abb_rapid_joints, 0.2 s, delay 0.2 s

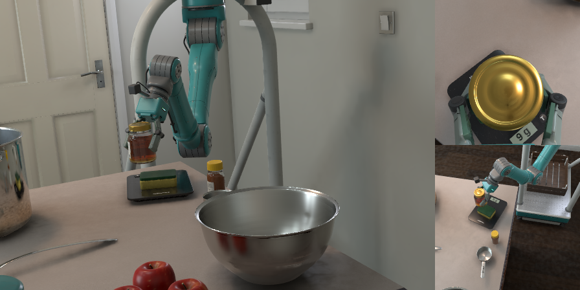R joints 35 40 100 -12 -101 -167, 884 -465 1037, 37 -52 -77, -81 -58 0, 69. Camera 2477 -961 1436, -89 40 -24, 42 90 -7
MoveAbsJ [34.9,39.8,99.9,-12.3,-101.4,-167.2], vmax, fine, tool0;
g_MoveTo 69.0;

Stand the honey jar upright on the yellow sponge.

MoveAbsJ [32.0,36.8,100.1,-12.4,-98.7,-166.4], vmax, fine, tool0;
g_MoveTo 57.9;
